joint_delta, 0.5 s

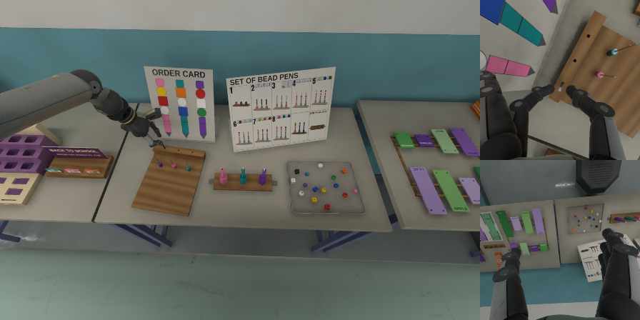R joints 2 141 -2 102 -77 50 16, 392 -501 536, 0 0 -100, 0 100 0, 126, tips 0 -75 145, 23 74 147, 0 74 147, -23 74 147. L joints 73 52 -94 73 -56 7 127, 611 339 104, 16 -28 -94, -95 -29 -8, 18, tips 0 19 145, 23 -100 132, 0 -17 146, -23 -103 129. Torso joints 852. Base. Head 2 59. Camera 123 2 763, 52 2 -86, 4 -100 0

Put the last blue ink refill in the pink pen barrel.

L500500500500500500500484t500491500i500497497m500508500r500499500 B500500500
